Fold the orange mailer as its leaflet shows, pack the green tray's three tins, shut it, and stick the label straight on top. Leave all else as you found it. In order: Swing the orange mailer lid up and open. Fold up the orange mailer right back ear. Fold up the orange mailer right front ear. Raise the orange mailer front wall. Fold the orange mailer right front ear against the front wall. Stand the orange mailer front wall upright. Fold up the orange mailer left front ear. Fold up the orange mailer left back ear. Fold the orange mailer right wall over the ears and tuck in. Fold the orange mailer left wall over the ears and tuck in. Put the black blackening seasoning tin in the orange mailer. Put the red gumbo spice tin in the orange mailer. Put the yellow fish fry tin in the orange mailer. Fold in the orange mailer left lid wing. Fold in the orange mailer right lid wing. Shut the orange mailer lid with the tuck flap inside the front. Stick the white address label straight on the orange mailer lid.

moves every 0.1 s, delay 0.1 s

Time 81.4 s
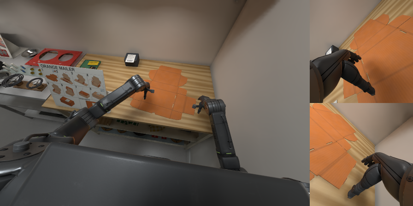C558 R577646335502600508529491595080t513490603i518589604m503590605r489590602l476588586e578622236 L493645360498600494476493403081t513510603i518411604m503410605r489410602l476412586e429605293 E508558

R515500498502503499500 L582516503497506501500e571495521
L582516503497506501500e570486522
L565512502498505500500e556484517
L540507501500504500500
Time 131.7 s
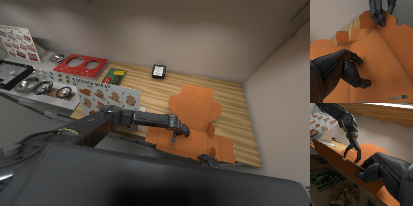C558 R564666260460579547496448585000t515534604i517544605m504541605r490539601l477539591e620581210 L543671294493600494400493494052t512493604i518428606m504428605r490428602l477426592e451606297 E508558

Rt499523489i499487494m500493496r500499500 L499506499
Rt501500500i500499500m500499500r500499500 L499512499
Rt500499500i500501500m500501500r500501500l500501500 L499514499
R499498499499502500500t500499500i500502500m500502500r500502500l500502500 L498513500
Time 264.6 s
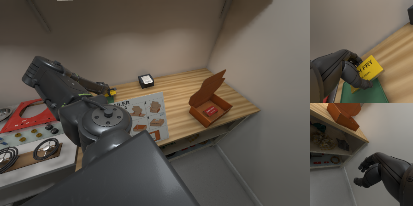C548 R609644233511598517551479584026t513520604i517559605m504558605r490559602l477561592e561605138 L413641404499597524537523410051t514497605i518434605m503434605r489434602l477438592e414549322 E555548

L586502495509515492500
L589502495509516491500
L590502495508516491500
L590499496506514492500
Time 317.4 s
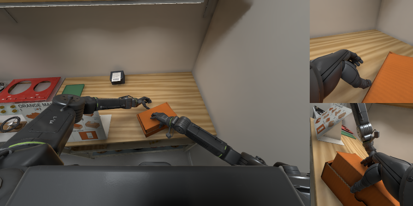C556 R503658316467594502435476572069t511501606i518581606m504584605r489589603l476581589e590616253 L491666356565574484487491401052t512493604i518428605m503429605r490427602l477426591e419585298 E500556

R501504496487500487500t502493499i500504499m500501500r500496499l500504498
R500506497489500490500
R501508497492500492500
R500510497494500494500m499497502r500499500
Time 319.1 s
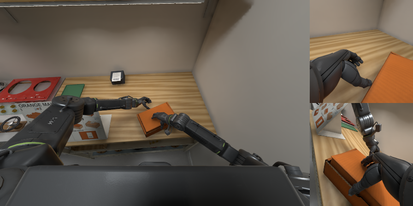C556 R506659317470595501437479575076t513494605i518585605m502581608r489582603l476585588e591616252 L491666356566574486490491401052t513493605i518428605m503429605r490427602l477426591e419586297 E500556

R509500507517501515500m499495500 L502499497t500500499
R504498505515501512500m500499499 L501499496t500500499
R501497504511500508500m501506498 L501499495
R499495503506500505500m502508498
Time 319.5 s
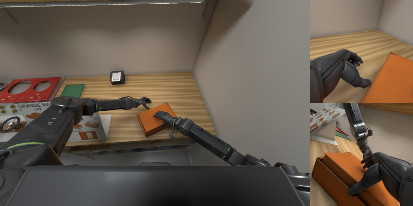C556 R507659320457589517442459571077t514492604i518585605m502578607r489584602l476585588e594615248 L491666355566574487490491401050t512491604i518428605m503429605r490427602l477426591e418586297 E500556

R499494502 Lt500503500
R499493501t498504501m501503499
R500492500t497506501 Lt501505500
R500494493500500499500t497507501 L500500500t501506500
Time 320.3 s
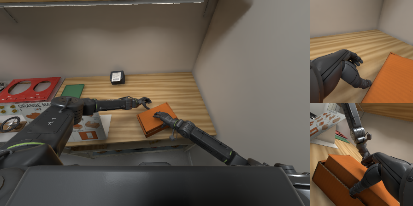C556 R506657316455588519443456570075t510497605i518585605m503584605r489585602l476585588e594615244 L491666355566574487490491401053t513494604i518428605m503429605r490427602l477426591e418586297 E500556

R493513492507500506500t502497499
R495509496506500505500 Lt501502500
hold
hold
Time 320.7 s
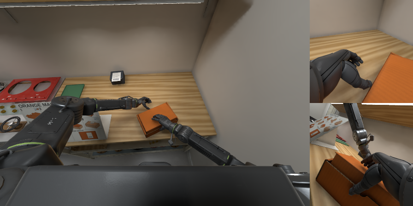C556 R504661315451584524445449566077t512494604i518585605m503584605r489585602l476585588e592616242 L490666356566574487490491401054t513495604i518428605m503429605r490427602l477426591e418586297 E500556

Lt500500501
Lt500499500
Lt500499500
Lt500499500
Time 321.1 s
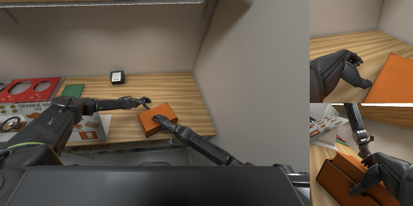C556 R504661315451584525446448566078t512494604i518585605m503584605r489585602l476585588e592616242 L490666356566574487490491401053t513495605i518428605m503429605r490427602l477426591e418586297 E500556

Lt500499500
hold
hold
hold
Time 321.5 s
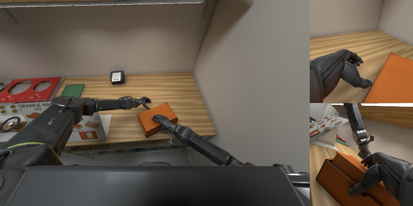C556 R504661315451584525446449566078t512494604i518585605m503584605r489585602l476585588e592616242 L490666356566574487490491401053t513494605i518428605m503429605r490427602l477426591e418586297 E500556

hold
hold
hold
hold
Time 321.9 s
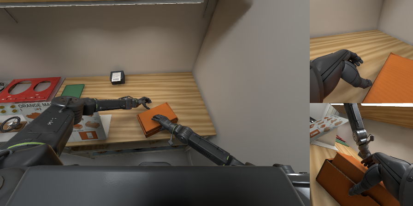C556 R504661315451584525446449566078t512494604i518585605m503584605r489585602l476585588e592616242 L490666356566574487490491401053t513494605i518428605m503429605r490427602l477426591e418586297 E500556

hold
R498499502 L501499496
R497499505 L502499494
R496496506 L502500495
R496493506499500499500 L501501498
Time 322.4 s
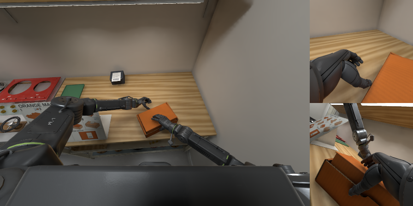C556 R503661316451584524446449566080t513492604i518585605m503584605r489585602l476585588e592617243 L491666355566574487490491401051t513492605i518428605m503429605r490427602l477426591e418586297 E500556

R496487507498500498500t500503501 L499502501499500500500t500502500
R495482510497500497500t500505502 L498503504498500500500
R493478512497500497500t499507502 L497503506497500500500
R492477513496500497500t499509503 L496503508497500500500t500503500
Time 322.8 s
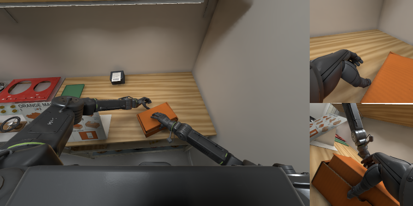C556 R502657318453585522444452568080t514488603i518585605m503584605r489585602l476585588e590617245 L490667356566574486490490401050t513491605i518428605m503429605r490427602l477426591e419585298 E500556

R492477515496500497500t498510503 L496503508497500500500t500504500
R491477516496500497500t498511503 L496503508
R490478517496500496500t498511503 L496504508497499501500t501506500
R490479517496500496500t497511502 L496504507
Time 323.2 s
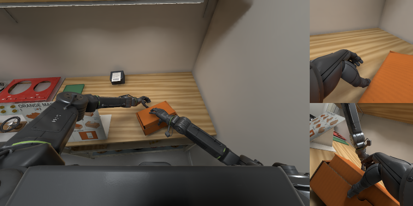C556 R500650323456588518443457570080t514491604i518585605m503584605r489585602l476585588e588617251 L489668359566573483490487401049t512490605i518428605m503429605r490427602l477426591e423583301 E500556

R491482517497500497500t497511502 L497504506498500501500t501507499
R492485515498499498500t497512502 L498504505498500500500
R494490510 Lt502508499
R496494505500500499500t496512502
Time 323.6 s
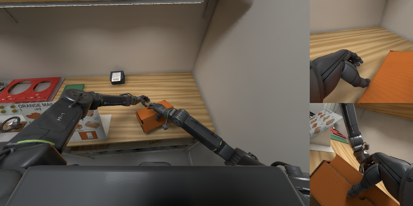C556 R497645328459590514441462572080t514492604i518585605m503584605r489585602l476585588e585617257 L487669361565573481490484402048t511490604i518428605m503429605r490427602l477426591e427582302 E500556

Rt496512502 L501500498t503510500
Rt496513502
Lt504510500
Rt496514502
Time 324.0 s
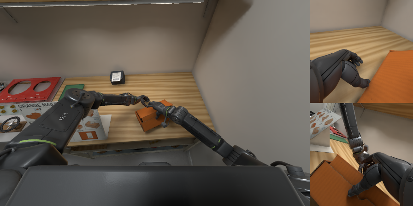C556 R497644328460591514441463572079t513493604i518585605m503584605r489585602l476585588e585617257 L487670362566573481490483402051t511492605i518428605m503429605r490427602l477426591e427582302 E500556

Lt504510499
R502504496502499501500 L503498495
R504509491503499502500t496514502 L504497492501500500500t505510499
R507515485504500503500 L506495489502500500500
R509519481505500504500 L506494487503499500500t505510499
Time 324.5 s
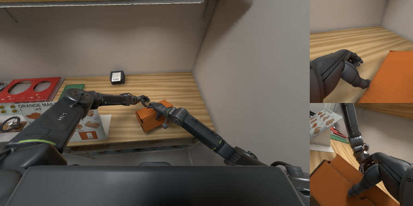C556 R498646326459590515441461571079t513492604i518585605m503584605r489585602l476585588e586617254 L488669361565573482490484402051t512492604i518428605m503429605r490427602l477426591e426582302 E500556

R510522480506500505500t495515503 L507494486504499500500t505510499
R509523481506500505500 L507495486
R508524483506500505500t495516503 L507495487503500499500
R508524485506500504500 L507496488503500499500t505511499
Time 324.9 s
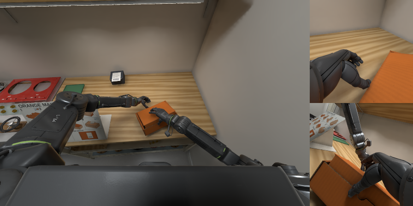C556 R501653320455587519444455569079t512493604i518585605m503584605r489585602l476585588e590617247 L489667358565574485491488401050t512492604i518428605m503429605r490427602l477426591e421584300 E500556

R506521488505500504500t496516502 L507496488503500499500
R505517491505500503500t496516502 L505496490
R503513493 L505497491t505511499
R502509495t497516502 L504498493501500499500t506511499
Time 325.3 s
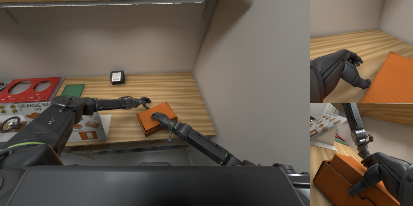C556 R503659317452585523445450567078t512494604i518585605m503584605r489585602l476585588e591617243 L490666355566574487491491401050t512491604i518428605m503429605r490427602l477426591e418586297 E500556

R502505495499499499500 L502499496t506510499
R503502493495499496500 L500499500
R503497491491499492500 L500499502t506509499
R502493491486498488500t498510501 L499498502
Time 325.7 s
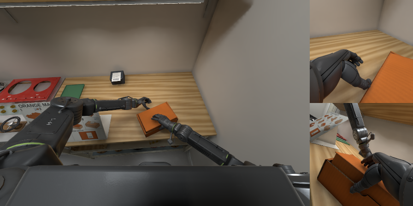C556 R504661315455587519443455569070t511501606i518585605m503585605r489585602l476585588e592617243 L490666356566574487490491401053t515494603i518428605m503429605r490427602l477426591e418586297 E500556

R501493493484498486500t499506500 Lt503505499
R501496495482499485500t500501500 L499498500t501503500
R501500497483499485500t501495500 Lt499501500
R501502497484500486500t502489499 Lt498500500
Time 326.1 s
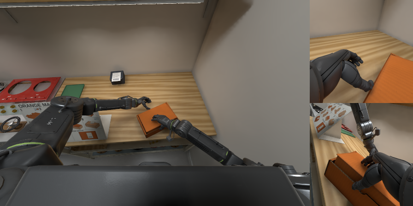C556 R504660313469595502437478574068t510505606i518585605m503586605r489585602l476585587e590617247 L490666356566574487490491401056t517498603i518428605m503429605r490427602l477426591e418586297 E500556

R500503498486500488500t503490498 Lt497499501
R499504499488500490500 Lt496496502
R500504499492500493500t501496499m500497500
R500504499
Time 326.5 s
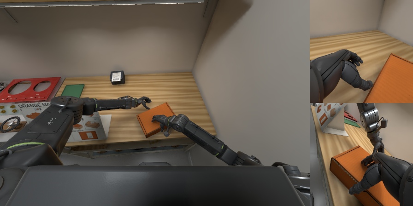C556 R505661312480597488435496576078t512495604i518585605m503586605r489585602l476585587e587617252 L490666356566574487490491401054t513495604i518428605m503429605r490427602l477426591e418586297 E500556

Rt500499500 Lt499498500
Rm500497501 Lt500499500
Rr501501500
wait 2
R504484505500502499500t500505500i500495500m500494500r500494500l500501500 L496476497t500495500i500505500m500505500r500505500l500507500
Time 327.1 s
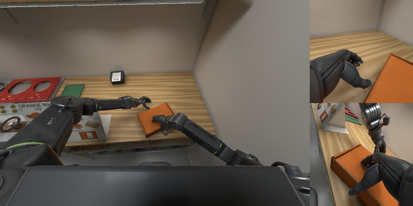C556 R505661312481597487435498576078t512494604i518585605m504585605r490586602l476585587e587617253 L490666356566574487490491401052t513493604i518428605m503429605r490427602l477426591e418586297 E500556

R510468513501505499500t500511500i500489500m500489500r500488500l500497502 L492455492501501500500t500489500i500511500m500510500r500511500l500512500
R520462527503511498500t500512500i500489500m500488500r499488500l501495503 L491445477507505500500t500488500i500512500m500512500r500512500l500507500
R529468539504517497500t500511500i500489500m500488500r500488500l501491504 L494450459513510500500t500495500i500502500m500501500r500506500l500503500
R536476549506522496500t500511500i500489500m500488500r500488500l501489503 L499460442519516499500t501480495i500510498m500505499r500504500l500503500
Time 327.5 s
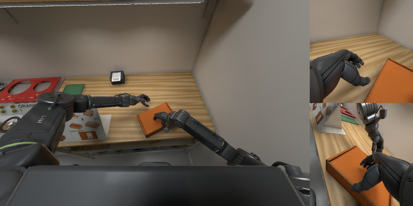C556 R509653317482598490441497581055t513505605i518573605m504573605r490573602l477580590e588616255 L488654352565575488488495401031t513483605i518439605m503439605r490438602l477436591e406578294 E500556

R540480554506525495500t500512500i500489500m500488500r500488500l500488501 L502467431524519499500t500498500i500502500m500503500
R542482557507525495500t500510500i500495500m500495500r500495500l500488500 L503472425527521498500t501490498i500507499m500505500
R542482558507526496500t500503500i500494500m500495500r500495500l500490500 L503474423528521498500t502478491i499514496m500508498
R542483558507526495500t500503500l500495500 L503475422528521498500t500505501i500498500m500500501
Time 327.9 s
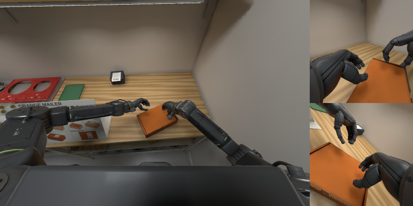C556 R521647335485599500464494593032t512518605i518562606m504561605r490562602l477565592e588615260 L489643332564577495469520407016t513473603i518445604m503442605r490441602l477439591e393585276 E500556

R542483558507526495500t500505499l500497500 L504476421528521499500
R542483558507526495500t502520494i500490497m500495498 L504477420528522499500m500496501
R542483558508525495500t500501500i500499500m499500500 L504478424526521499500i500497501
R542484558508525495500t500495501i500502500m500501500 L503484444519515499500
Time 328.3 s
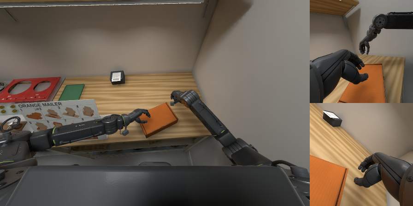C556 R535641355492599510491489599014t513529602i518554604m504557604r490559602l477561592e584614267 L490636307564576503450546427024t513478604i518442605m503442605r490441602l477439591e385590257 E500556

R542483558508525495500i500505501m500502501 L502491468511509499500
R542484559507526495500
R540484556507525495500
R529488540505518496500
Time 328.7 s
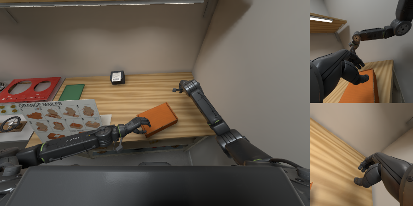C556 R549636374501598519518482597025t513520604i518558605m503559605r490559602l477561592e577610278 L490633297565575507443555439025t513480604i517442605m503442605r490441602l477439591e384590251 E500556

hold
R506496507 L501499497
hold
hold
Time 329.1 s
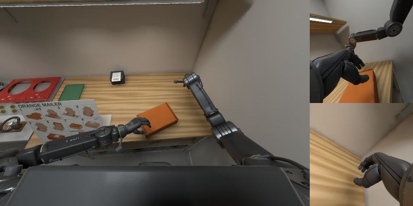C556 R554634382506598521528478593026t513520604i518559605m503559605r490559602l477561592e575608281 L490633297566575507443555439025t513480604i517442605m503442605r490441602l477439591e384590250 E500556

hold
hold
hold
R501500499 L501500499
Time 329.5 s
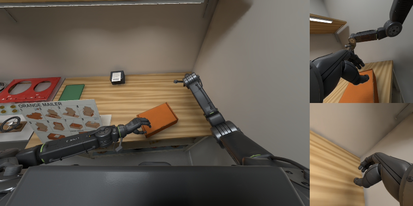C556 R554634382506597522528478593026t513520604i518559605m503559605r490559602l477561592e575608281 L490633297566575506443555439025t513480604i517442605m503442605r490441602l477439591e384590250 E500556

L501500499
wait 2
B501503503
R501499499 B502511513
B504523527
